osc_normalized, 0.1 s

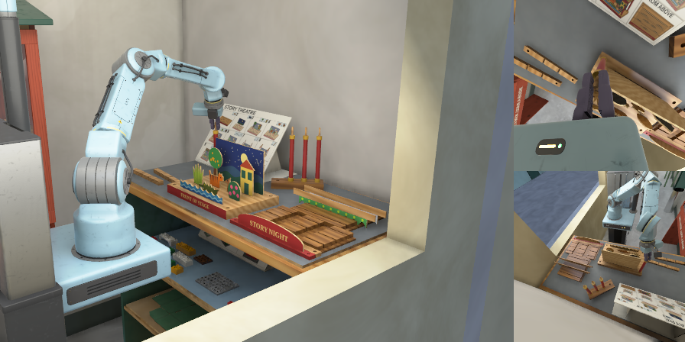R 670 339 226, 32 27 -91, 64 -76 0, 9. Camera -467 -1150 603, 64 71 -28, 75 -67 1

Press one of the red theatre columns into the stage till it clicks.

[0.000, 0.000, 0.000, 0.000, 0.000, 0.000, 0.43]
